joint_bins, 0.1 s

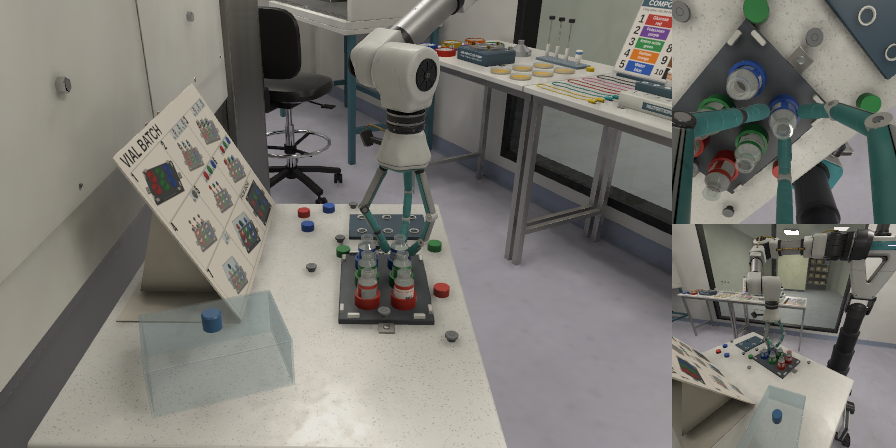R joints 89 87 -117 111 -101 64 31, 339 -420 52, 0 0 -100, -100 8 0, 33, tips 0 -23 199, 19 11 199, -19 12 199. Torso joints 492. Base. Camera 709 395 536, -27 -85 -45, -95 31 -1

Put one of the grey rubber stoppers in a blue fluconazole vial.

130 134 132 125 132 133 103 52 128 128 128 128 128 128 128 128 128 127 128 128 128
